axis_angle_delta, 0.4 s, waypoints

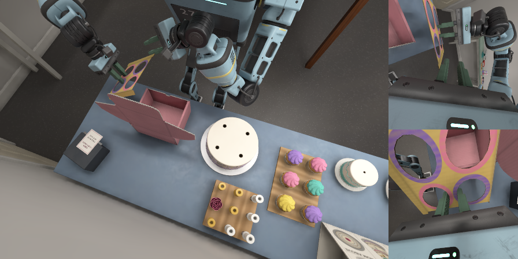R 405 -242 171, 8 47 -88, 100 1 9, 20. L 326 -126 297, 5 -84 -54, -41 -51 76, 22. Base. Camera 732 191 819, -31 -13 -94, -33 94 -2

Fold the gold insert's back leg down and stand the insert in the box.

right position: 0.0 0.0 0.0; rotation: -0.89 -0.06 -0.45 0.2; gripper: 1.4
left position: -1.3 0.6 -2.0; rotation: -0.01 0.82 0.57 8.1
base: 0.0 0.0 0.0
